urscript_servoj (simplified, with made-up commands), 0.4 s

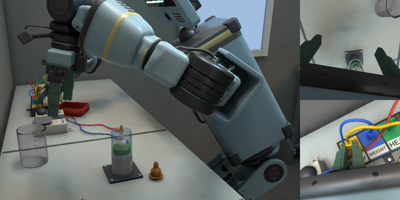R joints 128 17 -99 79 -124 62 -110, 722 -55 925, 71 6 -70, 8 -100 0, 10. L joints 156 72 -95 94 -81 107 -156, 482 469 1076, 17 1 -99, 0 -100 -1, 110. Torso joints 336. Base. Camera 295 1112 1273, -2 -96 -29, -100 2 1
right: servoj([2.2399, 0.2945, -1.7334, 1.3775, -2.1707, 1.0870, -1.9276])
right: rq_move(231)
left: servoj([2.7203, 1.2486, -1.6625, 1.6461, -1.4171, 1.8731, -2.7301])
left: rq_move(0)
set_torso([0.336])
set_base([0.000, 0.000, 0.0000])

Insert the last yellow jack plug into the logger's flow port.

right: servoj([2.2263, 0.2857, -1.7359, 1.3538, -2.1570, 1.0795, -1.9428])
right: rq_move(254)
left: servoj([2.7185, 1.2458, -1.6633, 1.6416, -1.4176, 1.8719, -2.7319])
set_base([0.000, 0.000, 0.0003])
